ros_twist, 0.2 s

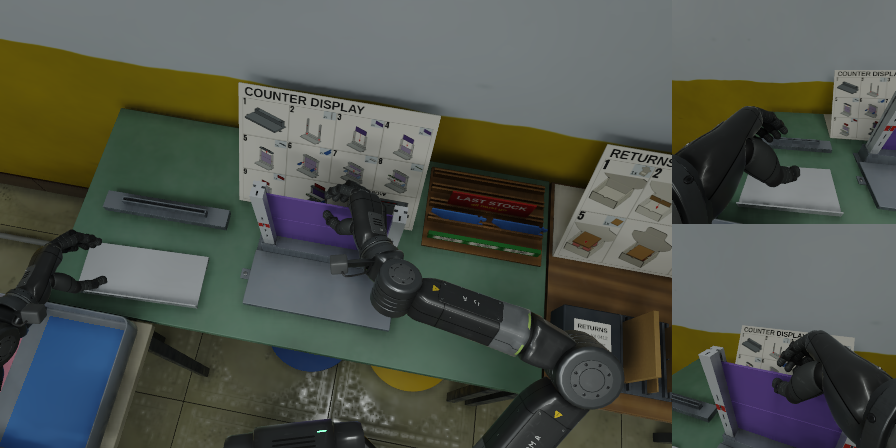R 612 -45 279, 44 57 -69, 90 -24 37, 19, tips 15 30 124, 21 65 126, 3 64 125, -12 65 122, -28 67 110. L 527 387 229, 32 -56 -77, -95 -23 -23, 55, tips 15 -12 125, 21 -82 126, 4 -82 126, -12 -83 122, -28 -84 109. Base. Camera 224 -32 1163, 37 -2 -93, -2 -100 2

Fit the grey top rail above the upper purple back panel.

right_twist: {linear: {x: -0.051, y: -0.010, z: 0.115}, angular: {x: 0.00, y: 0.03, z: 0.00}}
right_gripper: {position: 0.019}
right_thumb: {thumb_x: 0.000, thumb_y: 0.000, thumb_z: 0.000}
right_index: {index_x: 0.000, index_y: 0.000, index_z: 0.000}
right_middle: {middle_x: 0.000, middle_y: 0.000, middle_z: 0.000}
right_ring: {ring_x: 0.000, ring_y: 0.000, ring_z: 0.000}
right_little: {little_x: 0.000, little_y: 0.000, little_z: 0.000}
left_twist: {linear: {x: 0.148, y: -0.034, z: -0.112}, angular: {x: 0.17, y: 0.11, z: -0.24}}
left_gripper: {position: 0.058}
left_thumb: {thumb_x: 0.000, thumb_y: 0.000, thumb_z: 0.000}
left_index: {index_x: 0.000, index_y: 0.000, index_z: 0.000}
left_middle: {middle_x: 0.000, middle_y: 0.000, middle_z: 0.000}
left_ring: {ring_x: 0.000, ring_y: 0.000, ring_z: 0.000}
left_little: {little_x: 0.000, little_y: 0.000, little_z: 0.000}
cmd_vel: {linear: {x: 0.000, y: 0.000}, angular: {z: 0.00}}
